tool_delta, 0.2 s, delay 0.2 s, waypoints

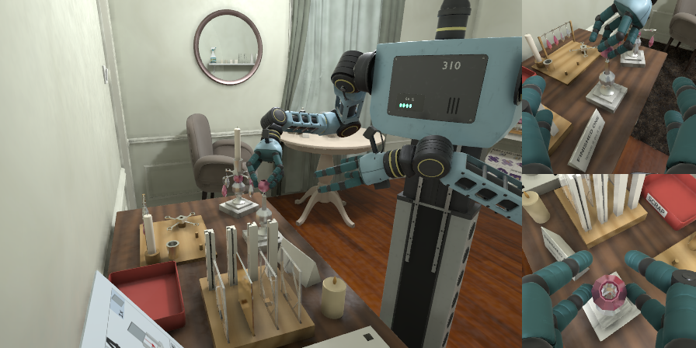R 7 317 860, -15 68 -72, -98 -1 20, 28, tips 19 -22 131, 19 22 131, -19 23 132, -19 -23 131. L 182 252 730, -71 37 60, 65 0 76, 112, tips 19 66 131, 19 -66 131, -19 -66 131, -19 66 131. Base. Camera 1306, 0 32 95, 100 0 0

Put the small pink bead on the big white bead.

R493499504499500501499t500500500i500500500m500493499r500508498 L500500500i500500500m500500500 B500500500
